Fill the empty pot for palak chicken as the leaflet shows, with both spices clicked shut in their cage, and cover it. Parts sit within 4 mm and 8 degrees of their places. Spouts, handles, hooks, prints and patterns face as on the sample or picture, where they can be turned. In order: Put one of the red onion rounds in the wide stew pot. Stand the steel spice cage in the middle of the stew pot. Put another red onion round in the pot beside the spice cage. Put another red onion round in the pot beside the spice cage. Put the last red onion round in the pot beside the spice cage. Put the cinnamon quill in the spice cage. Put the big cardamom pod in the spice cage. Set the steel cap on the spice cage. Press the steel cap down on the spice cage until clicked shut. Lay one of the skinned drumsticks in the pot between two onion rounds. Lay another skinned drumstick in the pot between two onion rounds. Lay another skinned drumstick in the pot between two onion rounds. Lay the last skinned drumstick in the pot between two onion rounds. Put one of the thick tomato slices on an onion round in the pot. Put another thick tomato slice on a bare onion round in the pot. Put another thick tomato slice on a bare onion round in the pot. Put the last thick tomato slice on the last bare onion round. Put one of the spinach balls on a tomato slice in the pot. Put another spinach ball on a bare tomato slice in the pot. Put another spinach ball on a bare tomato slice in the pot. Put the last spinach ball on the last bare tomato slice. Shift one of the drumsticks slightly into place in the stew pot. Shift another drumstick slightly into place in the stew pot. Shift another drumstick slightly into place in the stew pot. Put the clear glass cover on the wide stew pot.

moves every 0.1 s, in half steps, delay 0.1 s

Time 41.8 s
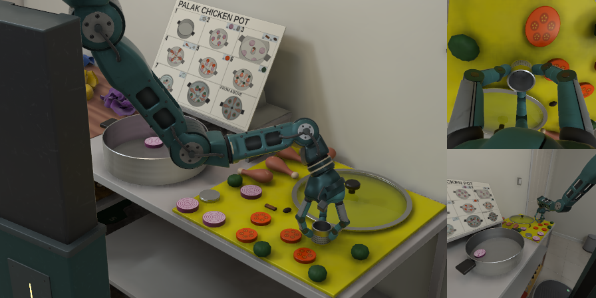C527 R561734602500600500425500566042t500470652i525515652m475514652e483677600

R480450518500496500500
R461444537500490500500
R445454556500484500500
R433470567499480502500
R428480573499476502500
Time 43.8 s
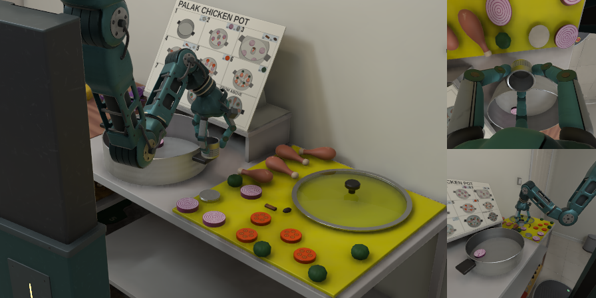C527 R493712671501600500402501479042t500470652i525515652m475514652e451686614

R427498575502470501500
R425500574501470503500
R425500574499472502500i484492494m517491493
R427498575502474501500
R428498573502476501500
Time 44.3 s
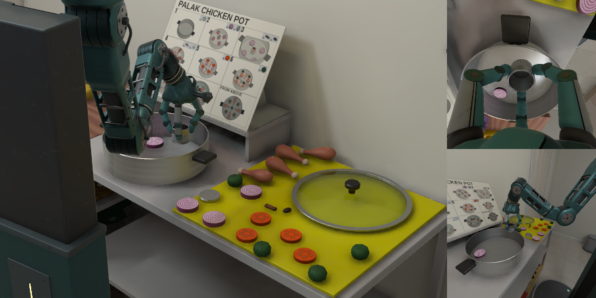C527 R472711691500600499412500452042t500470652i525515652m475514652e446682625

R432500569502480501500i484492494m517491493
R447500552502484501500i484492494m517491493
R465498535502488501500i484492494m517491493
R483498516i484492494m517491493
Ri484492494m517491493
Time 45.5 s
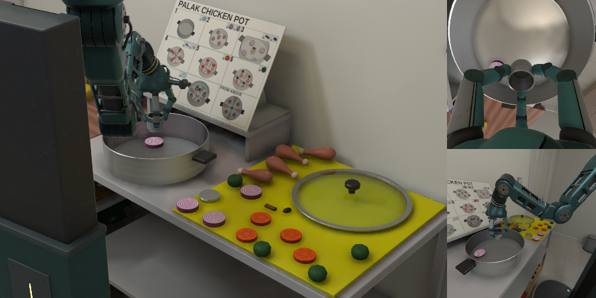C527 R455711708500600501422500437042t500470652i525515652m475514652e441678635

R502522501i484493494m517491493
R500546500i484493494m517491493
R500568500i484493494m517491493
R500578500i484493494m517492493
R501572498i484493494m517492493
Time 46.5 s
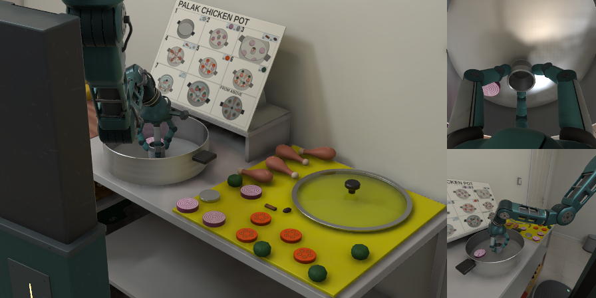C527 R455735708500600500422500437043t500470652i526515652m475515652e441680631

Rt500499500m499501500
Rt500498500i501501500m499501500
R501500498498500499500t500498500i502501500m498501500
Rt500497500i502501500
Rt500499500i502501500m498501500
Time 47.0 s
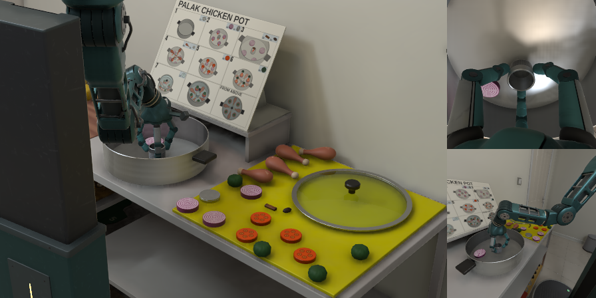C527 R456735708500600500422500437048t500467652i528516652m473516653e441680631

Rt500499500i502501500m498501500
Rt500499500m498501500
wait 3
R500482500
R500462500500504500500
R500436500500528500500
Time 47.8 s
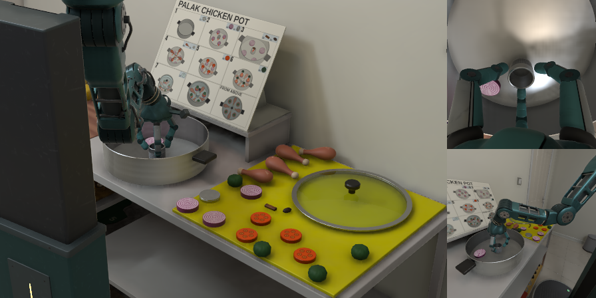C527 R456732708500600500422500438053t500465652i530517652m470518653e440680631

R500416500502556501500t500497500i503502500m497501500
R503408499509574501500t500493500i507504500m494504500
R505412496520582503500
R507432492540578503500i504502500
R511456490558570505500
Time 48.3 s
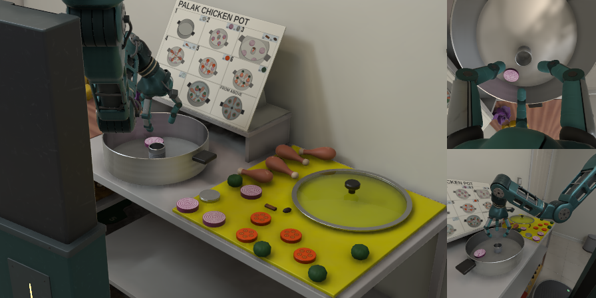C527 R456710708501599513400502492066t500459652i536521652m464521653e439676637

R514472488565566512500
R517480487564566518500
R521490489559566526500
R524498491554566535500
R526504488547566545500
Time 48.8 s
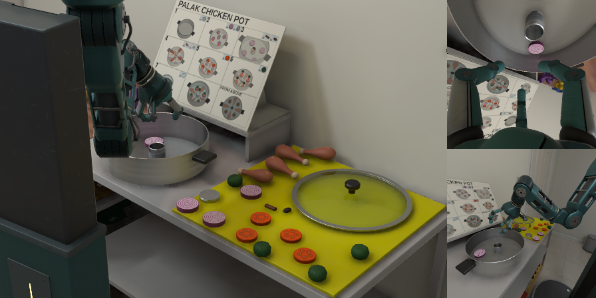C527 R461704706511577562416473548068t500458652i536521652m464521653e440684621

R525504485543566552500
R526504481535566559500
R525506478529564564500
R523508477525562567500
R521508473522562567500
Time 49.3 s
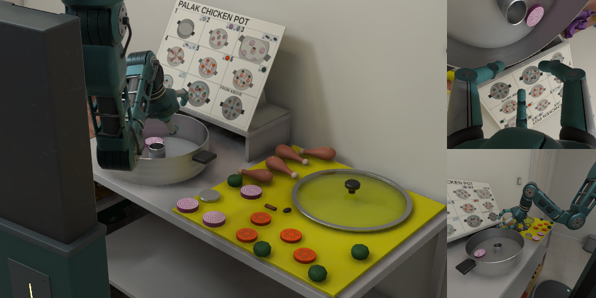C527 R468705702519561577476427564068t500458652i536521652m463521653e443687611

R520508470520562568500
R518510466517560569500
R517512464514560569500
R517512461510562569500
R514512457503564568500
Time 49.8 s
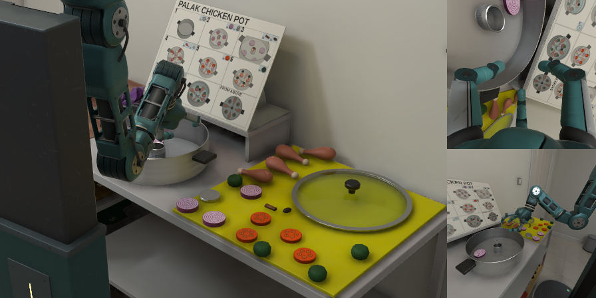C527 R474708692525563573565433535068t500458652i536521652m463521653e445688603

R514512457497566566500
R513514456491568565500
R511516455484570561500
R510516452475570557500
R510516452468570553500
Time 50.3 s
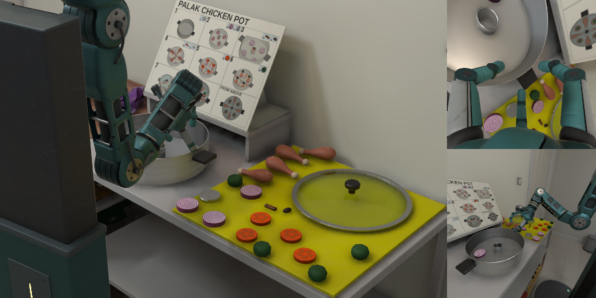C527 R477712679522583551597486481068t500458652i536521652m463521653e445689598

R511518451464572548500
R511518448461574542500
R506520443462578535500
R506522436466582529500
R506526429479588520500
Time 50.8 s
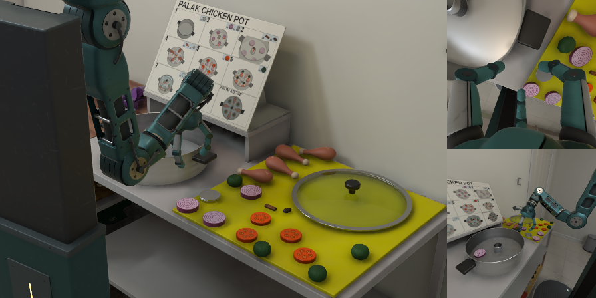C527 R479718663505599509562504421068t500458652i536521652m463521653e448689600

R503528425489592510500
R502526424496594502500
R501524428498590499500
R502520443501574498500
R503514460501552498500
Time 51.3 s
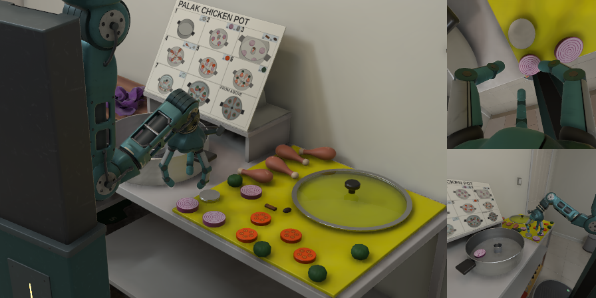C527 R480725643499600500481500402068t500458652i536521652m463521653e433689585

R503508480498526499500
R501504494498508499500
hold
hold
hold
R498520499
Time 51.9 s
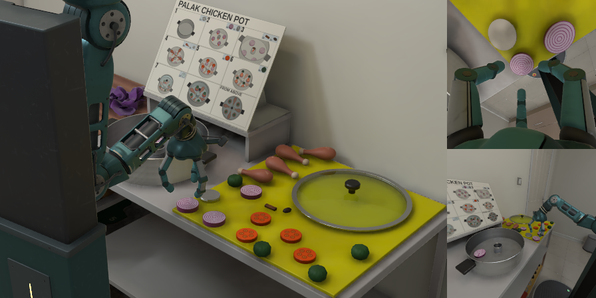C527 R481726639500600500464500407068t500458652i536521652m463521653e428688580

R500540500
R500548500
R501544498
R501534498
R500522500
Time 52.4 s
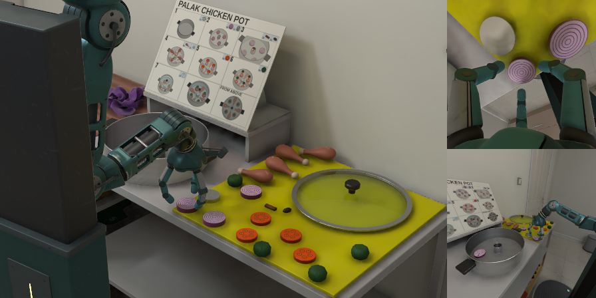C527 R481735639500600500464500407068t500458652i536521652m463521653e426688579

hold
R500504500
hold
R500500500t500505500i495497500m505497500
Rt500511500i490494500m501500500
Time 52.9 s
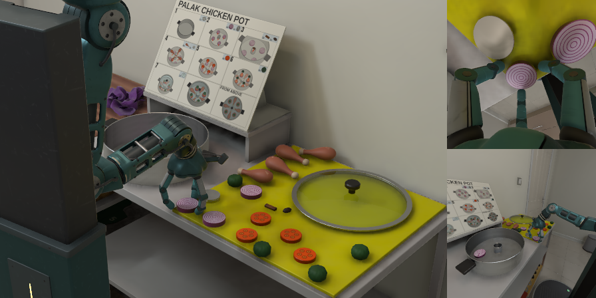C527 R481739639500600500464500407068t500458652i536521652m463521653e426687578

Rt500512500i490494500
Rt500500499i499499500m504497499
Rt500499499i498499498m509495498
R500500500i497499498m510494498
Rt500505499i494497498m511494498
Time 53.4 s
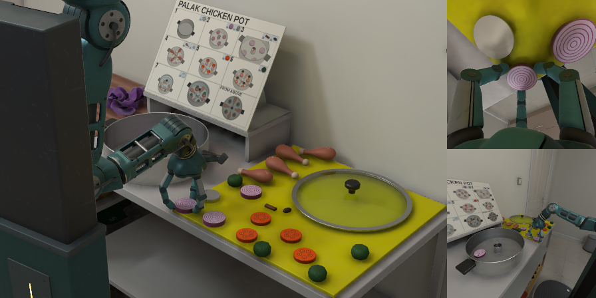C527 R481738639500600500464500407056t500465652i529517652m466520652e426687578

Rt500506499i493496498
Rt500506499i491495498m510494498
Rm510494497
hold
hold
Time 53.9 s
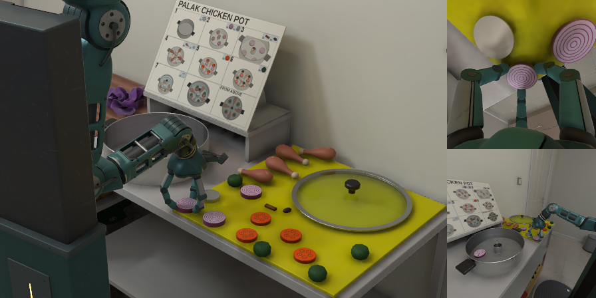C527 R481739639500600500464500407052t500467652i529517652m469518652e426687578

R500482500
R498462503500498500500
R492436514500484500500
R482420526499468502500
R467428550500456504500
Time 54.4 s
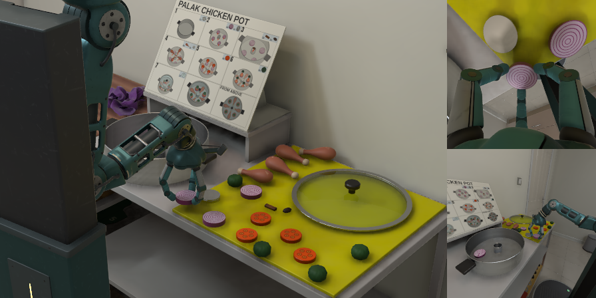C527 R480730640500600500469500405051t500467652i528516652m469518652e427688579

R454446572500450504500
R444464585500452504500
R439480589501458505500
R438488591501464505500
R437490593501468505500
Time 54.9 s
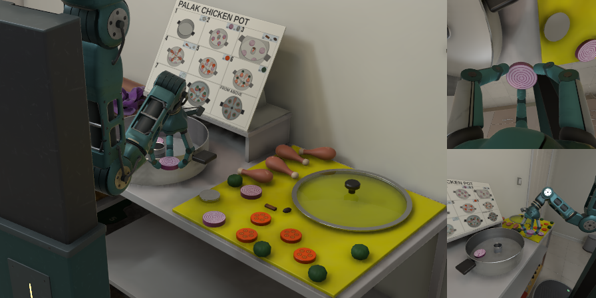C527 R467717659497600500511500401051t500467652i528516652m470518652e440690592

R437494593501468505500
R437496593501468505500
R437498595503470507500
R438500594503470507500
R438500591502472504500t500506498i493495497
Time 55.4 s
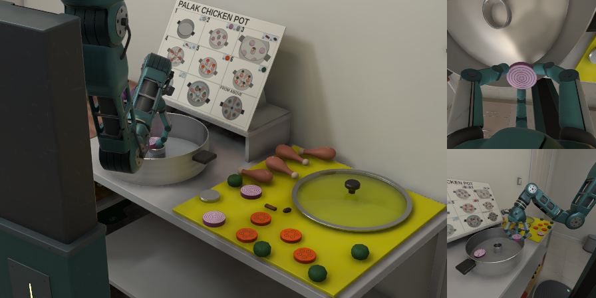C527 R450715685494600498540501409051t500467652i528516652m470518652e445687612

R440500587504476505500i493495497
R454500568502484504500i494495497
R470500545503490502500i494495498
R485500524i494495498
R496500507502498501500i494494498
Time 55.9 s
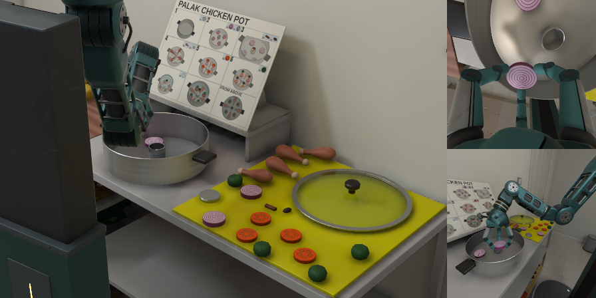C527 R436715705491600498557504418051t500467652i528516651m470518652e444680629

Ri494494498
Ri494494498
Ri494494498
Ri494494498
Ri494494498
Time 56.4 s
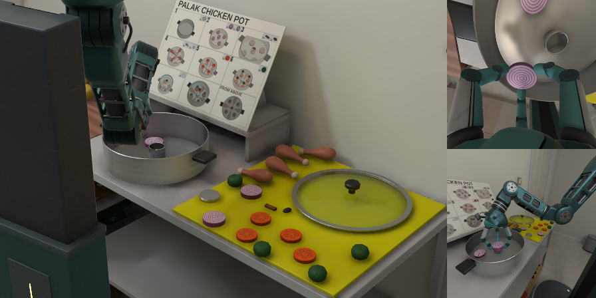C527 R435715705491600499558504419051t500467652i528516651m470518652e444680630

Ri494494498
R500504500i494494498
R497522498i494494498
R492544498i494494498
R489566498i494494498
R488580497i494494498m509495498
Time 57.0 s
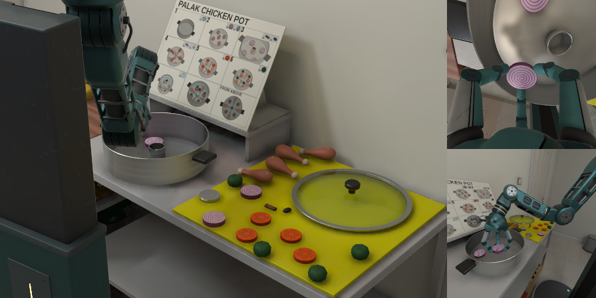C527 R435719705491600499558504419051t500467652i528516651m470518652e444681628

R488574497i494494498
R491556499i494494498
R494538499i494494498
R497524498t500504499i495495499m507497498
R498512499t500501500i498498500m502499500
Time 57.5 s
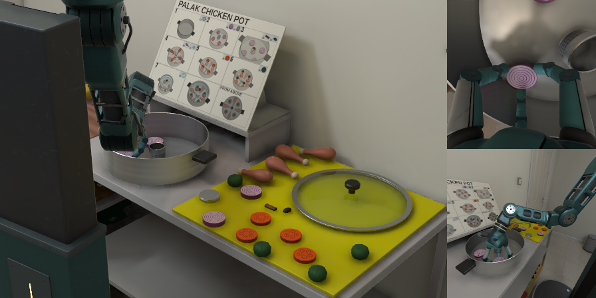C527 R432738705491600498558504419051t500467652i528516651m470518652e442682626

Rt500499500i501500500m499500500
Rt500499500m499501500
Rt500498500i502501500m499501500
Rt500498500i502501500m498501500
Rt500497500i503502500m498501500
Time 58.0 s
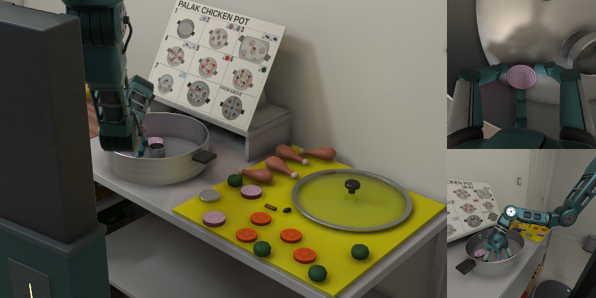C527 R431739705491600499558504419055t500465652i530517652m468519653e442682625

hold
Rt500498500
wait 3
R502484501
R507466500500502500500
R514442497500504500500i501501500
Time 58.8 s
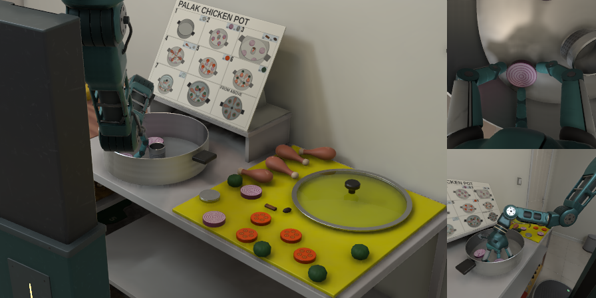C527 R431738705491600499558504419061t500462652i533519652m466520653e442682625

R522426487498504499500t500497500i503502500m498501499
R537426471499508497500m497502500
R549436450499512497500t500497501
R558458432498514499500i502501500
R561482422497516498500t500499500
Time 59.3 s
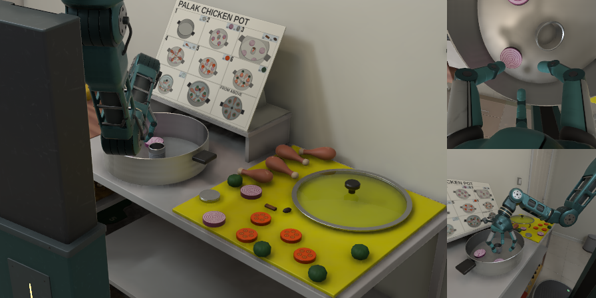C527 R440720699492600500553504415066t500459652i535520652m464521653e444684622

R563496419498518496500
R563500419498520496500
R562500418498522496500
R563502416498524496500
R563502416498526496500
